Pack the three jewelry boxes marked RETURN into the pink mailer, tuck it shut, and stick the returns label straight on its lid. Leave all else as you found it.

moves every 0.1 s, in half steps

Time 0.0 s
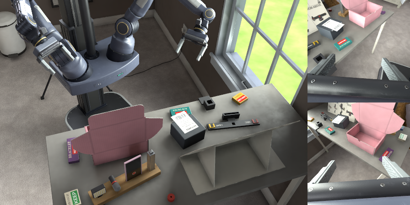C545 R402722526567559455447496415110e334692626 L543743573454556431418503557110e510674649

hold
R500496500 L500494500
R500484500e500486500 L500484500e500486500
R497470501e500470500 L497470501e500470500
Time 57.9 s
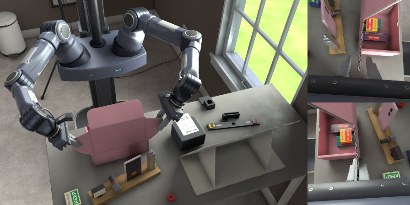C545 R429748440550585516530500405002e362719497 L505748464449585483470500595034e543706552

hold
hold
hold
hold
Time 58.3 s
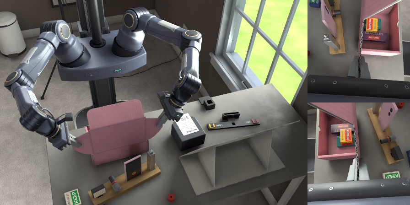C545 R429748440550585516531500405002e362719497 L505748465449585484470500595002e543706552

R499498504500502500500 L500498502500498500500
R499498508500512500500 L497498506500488500500
R498498512500522500500 L496498512500478500500
R498498516500530500500 L494498515500470500500
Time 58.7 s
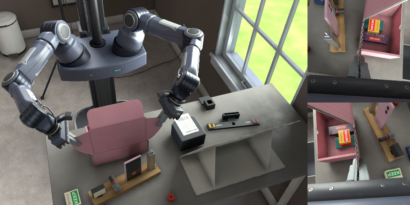C545 R428748441551585512523500403002e358721498 L504748465451585480462500593002e545705555

R497498518500536500500 L492498515500464500500e525496534
R499498518500538500500 L491498517500462500500
R499498518500538500500 L490498515500462500500
R501498518500538500500 L490498515500462500500
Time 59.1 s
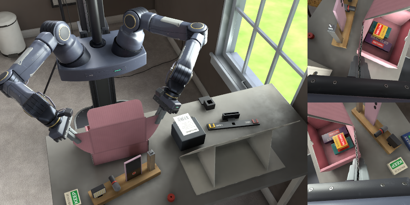C545 R428748445553585495492500400002e349724502 L503748469459585466436500577002e550703563

R501498518500538500500e476514515 L488498514500462500500
R504498517502538500500 L488498512500462500500
R504500517502538500500 L488498510502462500500
R506498517500538500500 L486498510502462500500
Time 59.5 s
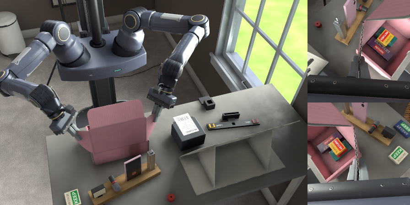C545 R429749448550585482465500406002e343726505 L500748471470585456417500556002e552695567

R506498517500538500500 L484498510500462500500
R508498517500538500500 L484498510500460500500
R508498515502538500500e502498498 L485498508500462500500e483464491
R510498514502538500500e509498495 L485498508500462500500e480468487
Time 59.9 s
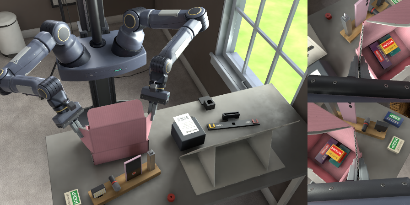C545 R430748451543585468440500420002e341725506 L497748472484585449405500531002e549686567

R510498514500538500500e511494492 L485500506500462500500e477470480
R510498514500538500500e514490490 L483498506500462500500e473470478
R510498514500538500500e520490487 L483498504500462500500e472476474
R512498512502538500500e524492485 L485498504500462500500
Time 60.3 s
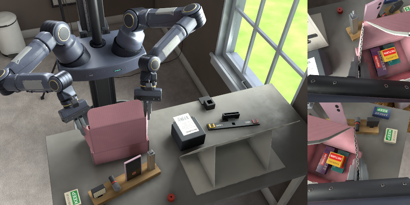C545 R432748453534584459423500437002e344724505 L494748473497585447400500507002e544680563

R514498512502538500500e531490482 L486498502500460500500
R515500510500538500500e537492481 L484500502500460500500
R513498510500538500500 L484500500500464500500
R511498508500534500500 L486498500500468500500
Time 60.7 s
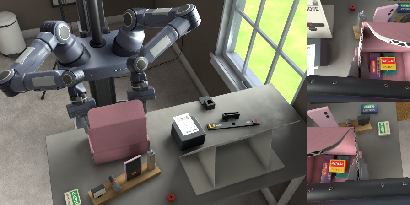C545 R436748455519585450407500464002e350722501 L490748473513585448403500476002e537677556

R509498507498526500500 L490500501498472500500
R504504511490516497500 L493504507488484496500
R497508518481506493500 L496510516479494493500
R493514523471502492500 L495514523471498490500
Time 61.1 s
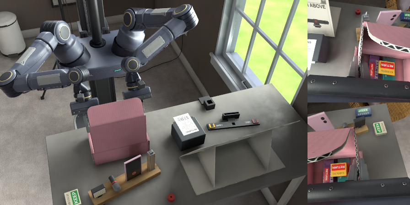C545 R436749457516580442404500473002e352723501 L489749474520580444406500466002e534676554

R490518525467500489500e466542523 L494518525467500489500e505518495
R491522523463500488500e468550528 L494522525463500488500
R493524523463500488500e472550528 L495524523465498489500
R493526521463502488500e473556530 L495524521466498487500
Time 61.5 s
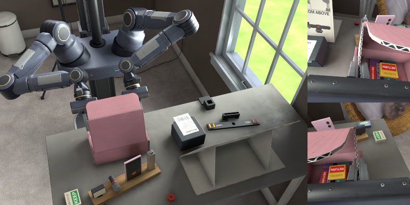C545 R435754462523558422404501472002e345732506 L487755479526558423406498467002e535681551

R493528519465502489500 L495526518466498487500
R493530517465502489500 L496526516465498489500
R494530515465500489500 L496528516465498489500
R494528513469500489500 L496524514469498489500
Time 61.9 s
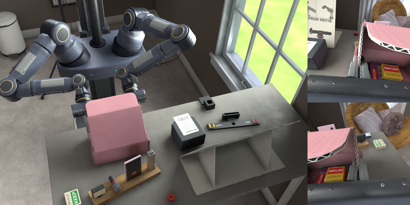C545 R434760465527533410404502472002e340744513 L486761482530534411406497467002e532694544

R495524509475502490500 L497520510475500490500
R497516506487502494500 L499510504485500494500
L500502502
R500502502502500500500 L500498500500498500500
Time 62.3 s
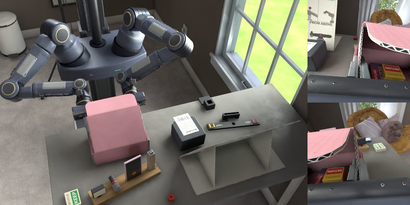C545 R433762466528523407404503472002e339750518 L486763483531524408405498468002e530702541

hold
hold
R500502502502500500522
hold
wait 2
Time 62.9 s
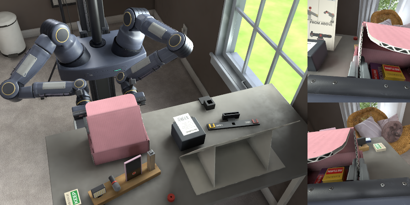C545 R433762466528524407404503472011e339750518 L486763483531524408406498467002e530702541

hold
hold
R497498504
R495500519
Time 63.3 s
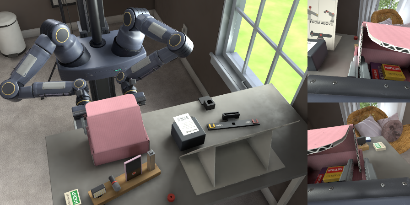C545 R433763467528524407404503472024e339750518 L486763483531525408406498467002e530701541

R488502537
R476504555504500503500
R463504561509498505500
R448500535519494509500
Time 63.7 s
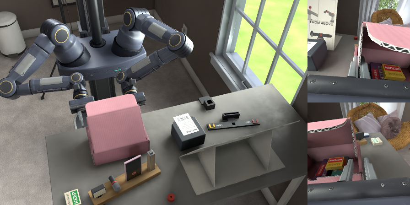C545 R427764478528530409404502471024e334751522 L486763483531525408406498467002e530702541

R437492501527492512476
R442472481530490515500
R455448477532490513500
R478422474529490512500
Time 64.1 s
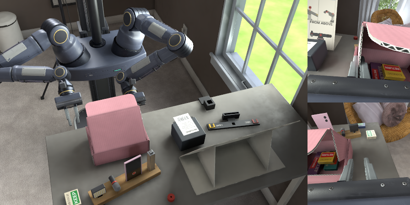C545 R416756473530551420407500464019e321728524 L486763483531525408406498467002e530702541

R494408475523490509500
R502404476521492509500e503370494 L502498502
R506402477523492509500e512376500
R522412487525488510500e525398494
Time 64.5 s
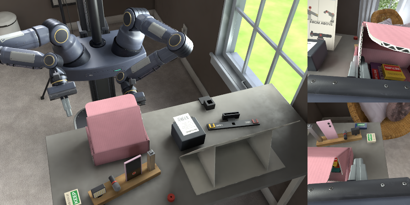C545 R416736468531565431409499458000e321699523 L486763483531525408406498467002e530702541

R542424500525484510500
R570458520523482511500
R589490538522480513500e578470441
R598512549520480513500e586488436
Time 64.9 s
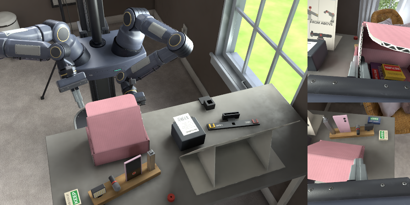C545 R429728471533577445415499448000e333686516 L486763483531525408406498467002e530701541

R599518553518480513500e592494439
R594518550517482511500e593498447
R590518548515482508500e590504455
R563524540506488503500e557512470
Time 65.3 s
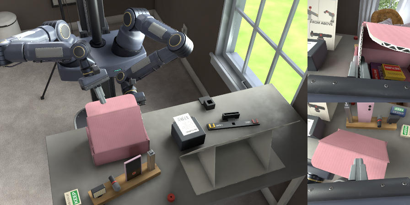C545 R451733482533586461424500435000e352685504 L486763483531525408406498467002e530702541

R534530531495492495500 L500498502
R511534524488496488500
R499532518486500486500
R496528514488500488500
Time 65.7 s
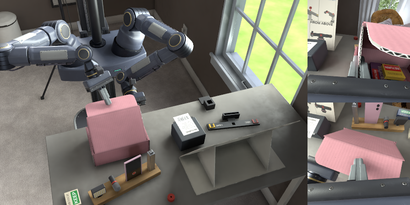C545 R454740487540580455425500434000e353689502 L486763483532524408406498467002e530702541

R496522514489500490500 L500498502498500500522
R497514510
R499506506498500498500
hold
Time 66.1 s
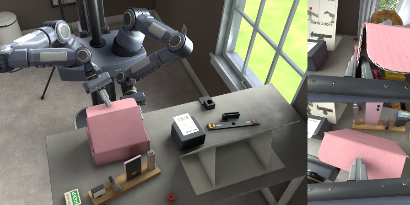C545 R453743488543576452425500434000e352691502 L486763483532524408406498467017e530702541

hold
hold
L499500506
L493500521
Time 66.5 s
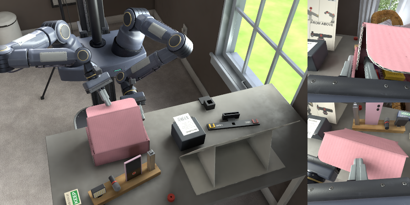C545 R453743488543576452425500434000e351691502 L486763484532524408406498467024e530702541

L490502541502500500500
L497506564506500501500
L515506573514498500500
L554504557524496500500
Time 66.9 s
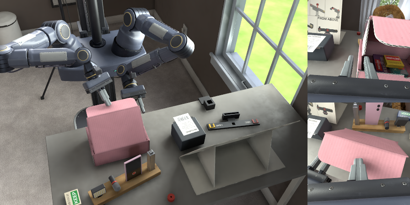C545 R453743488543576452425500434000e351691502 L487764496532531410406500466024e531703542

L588498533534494501540
L598486506538494504540e561384596
L589472487538496504540e534370596
L566454461533496507540
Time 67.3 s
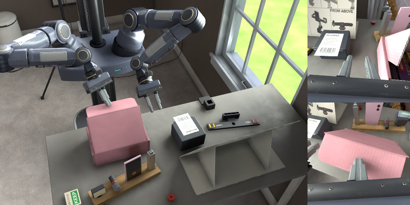C545 R453743488543576452425500434000e351691502 L507760496535554423407508464037e543682560

L546438438531496509540
L531432426529498510536
L522438422529498512500
L500456419530498515500e468478481
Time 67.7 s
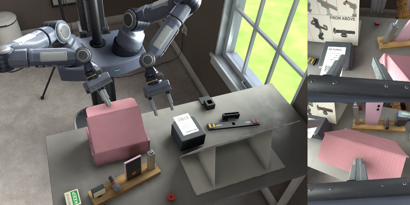C545 R453743488543576452425500434000e352691502 L513749482532569435407509463064e537663568

L476478416534500517500e471514447
L451512424536502517500e471544423
L431534431534504515500e463562410
L422546438532504515500
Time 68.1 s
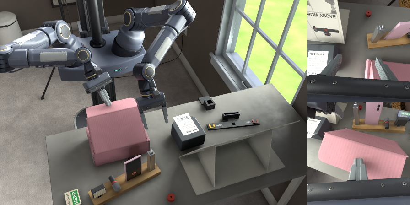C545 R453743488543576452425500434000e352691502 L502750463521588457406506467080e530670554

L418548439530504517500
L420550440530504517500
L422548440528504514500
L429546447527502512500
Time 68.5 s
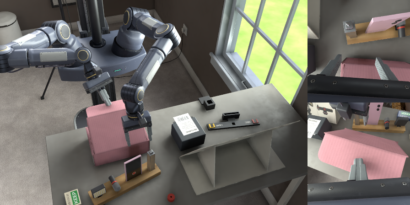C545 R453743488543576452425500434000e352691502 L484761450509597478405502470080e515687535

L438540456521502511500
L446544468515502508500
L452556483509500505500
L464552501
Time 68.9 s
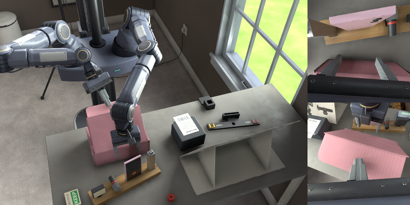C545 R453743488543576452425500434000e352691502 L473772445503599489404500471080e496702526

L475534517
L489512521
L498502514
L501500506
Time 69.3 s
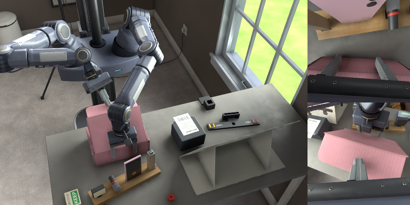C545 R453743488543576452425500434000e351691502 L470776447504599488404500471080e497703526

hold
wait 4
L502498500
hold
hold
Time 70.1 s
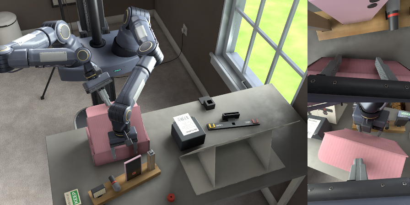C545 R453743488543576452425500434000e351691502 L471776447504599488404500471080e497703526

hold
R500508500496500497500
R502518500493500495500
R502530498491500493500
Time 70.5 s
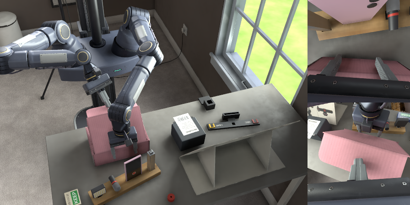C545 R453745487545574449425500434000e351693502 L471776447504599488404500471080e497703526

R503536494491500493500e495546493
R504542488e501550492
R506544485
R506544485
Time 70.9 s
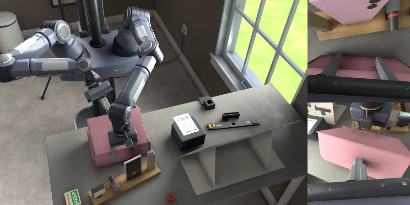C545 R454753485547571447425500433000e351702501 L471775447504599488404500471080e497703526

R504546488
R501548494
R497548504
R497544508
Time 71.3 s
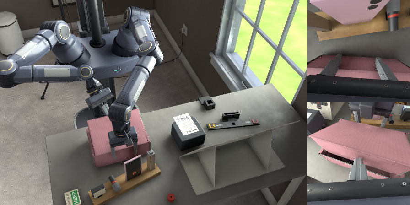C545 R454763485547571447426500433000e351708500 L471775447504599488404500470080e497703526

R497536510
R497520506
hold
R500502498
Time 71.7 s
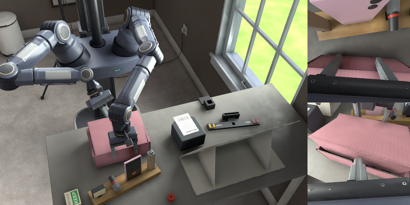C545 R454767486547571447426500433000e351712500 L471775447504599488404500470080e497703526

hold
R500498500
R494488513
R490472527e494490501 L499496504
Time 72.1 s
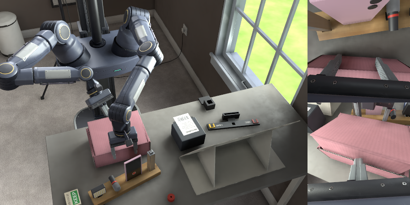C545 R453766487547571447426500433000e351712500 L471775447504599488404500470080e497703526

R492440525e495466503 L500480498e498502502
R501416510 L505456493e488490498
R523428479505498505500 L516430498500504498500
R542464452511496510500 L529414508499508494500
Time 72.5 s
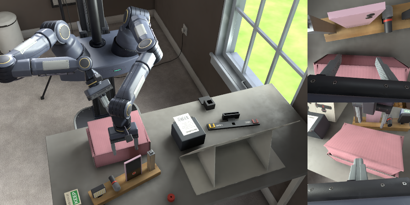C545 R455752487546573450426500433000e352702500 L473765446504599488404501473080e497700526

R549498445513496510500 L559420523496514489500
R538528459511498510500 L588444535492520483466
R520552487e526534488 L598462545491524478500
R502564514e507544493 L585474551493526477500
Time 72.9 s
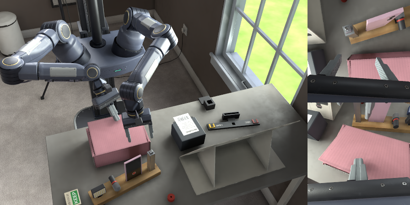C545 R462759480542579455427500432000e360702497 L490754453515597481402513487080e512687534

R493560521500500500500e501542496 L569486555492530474500
R496546516e501536496 L555496555492530475500
R499534510 L540506555493528477500
R497528506 L535506554491528476500
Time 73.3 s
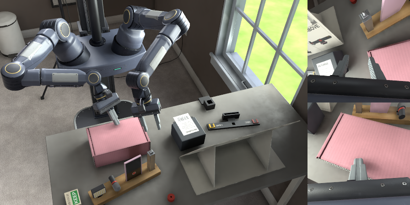C545 R461768482542579455427500432000e360709497 L501753464527592471405530507046e524676544

R497516504 L534508556492530475500e527474547
R497508504 L534506556492530474500
R497494504 L535508554491528476500
R498474502502498502500 L533504553491528476500
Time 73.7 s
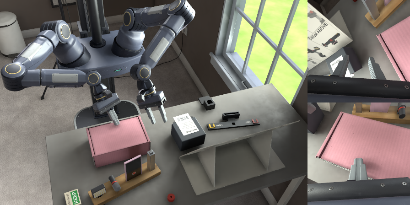C545 R461768483542579455427500432000e360710497 L509755476535583458416548524046e529669554

R493450493502492502500 L532506555492528474500
R488440484502484502500 L532506555492528474500
R481460475501478504500 L532506555492528474500
R478482470501472504500 L532508555492530474500
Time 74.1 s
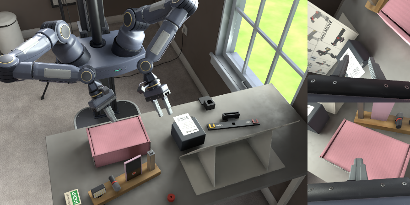C545 R458759478545580461436499423000e355701499 L515757487540573444433565537046e533664563

R478494470501472504500 L531506553491530476500e527496536
R476496468501472504500 L531506553491528476500e533500539
R476498470501470504500 L532506555492528474500
R476500470501470504500 L531506553492528474500
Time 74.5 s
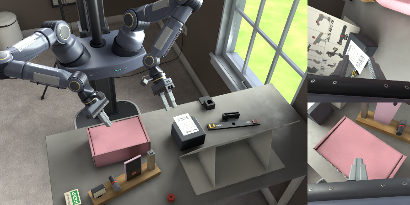C545 R453758472550582473454499411000e348699502 L522758499539562432455577545046e539663571

R476498470501470504500 L528506555492530474500
R476496470501472504500e490524502 L529510551491530476500
R476496470501472504500 L529526535491526478500
R474498470501470504500 L528542514492520483500
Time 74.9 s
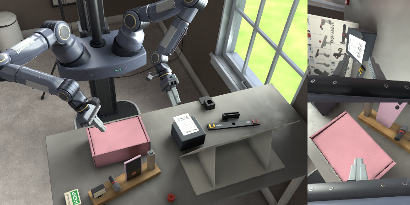C545 R448758465552584485473499404000e345703503 L528763507534552421477586546046e546667579

R476498470501470504500 L521548493496512489500
R476498470501470504500 L513540484
R474498470499470504500 L504522486
R476498472499472504500 L501506496
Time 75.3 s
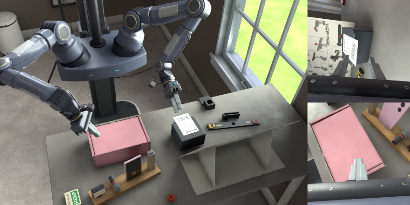C545 R443758458552586497495499400000e346707502 L531770505532550420481587546046e551677577

R479498477501478504500
R484498484501482504500
hold
hold
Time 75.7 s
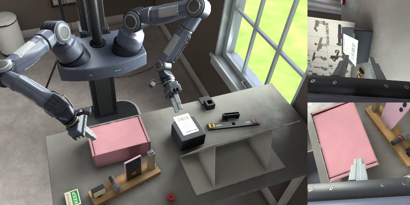C545 R440758455550587503505500400000e349709501 L531770505532550420481587546046e551677577

hold
L503498490
L507498477500502500500
L511496465
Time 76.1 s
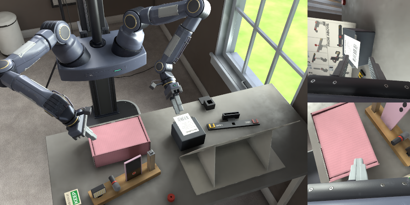C545 R440758455550587503505500400000e349709501 L532770501532550419482587546046e550677576

L514496460
R498498502 L513496464500502500500
L510496473
L506496487
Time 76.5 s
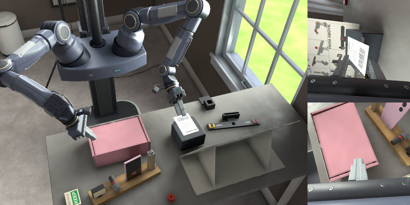C545 R440758455550587503505500400000e349709501 L535769494531550419482587547046e549676574

hold
hold
L500498502500500500460
L500498500500500500460
L500498500500500500460
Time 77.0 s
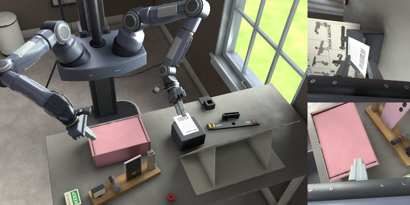C545 R440758455550587503505500400000e349709501 L535769494531550419482587547030e549676574

L500498502500500500462
hold
hold
L498498502
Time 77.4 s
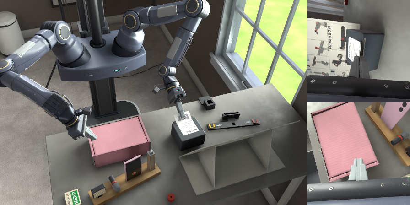C545 R440758455550587503505500400000e349709501 L535769494531550419482587547000e549676574

L500482498
L503460492
R500498502 L503436490
L499420490
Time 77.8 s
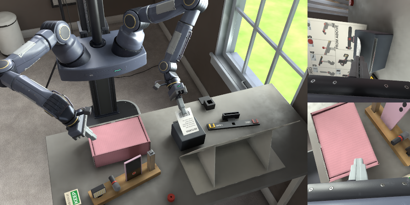C545 R440758455550587503505500400000e349709501 L536759492531550419482587547000e546669576

L487410492
L469410491
L437438487500502500500
L408472480
